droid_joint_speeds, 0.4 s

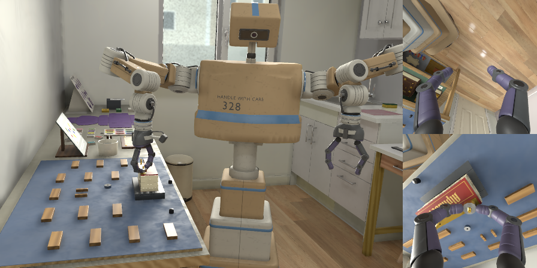R joints 114 49 -119 112 -74 10 167, 363 -344 97, 0 0 -100, 96 -28 0, 20, tips 0 -19 130, 0 18 131. L joints 126 46 -121 121 -74 18 40, 344 316 151, 0 0 -100, 51 86 0, 68, tips 0 43 146, 0 -42 147. Torso joints 490. Base. Camera 1571 -21 518, -97 -10 -22, -11 99 3

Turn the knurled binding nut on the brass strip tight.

[0.10, -0.02, -0.11, 0.03, 0.07, 0.03, -1.16, 0.75, 0.000, -0.013, 0.001, 0.000, 0.016, -0.001, 0.00, 0.00, 0.00, 0.00, 0.00, 0.00, 0.00, 0.46, 0.000, 0.000, 0.000, 0.000, 0.000, 0.000, -0.001, 0.000, 0.000, 0.000]
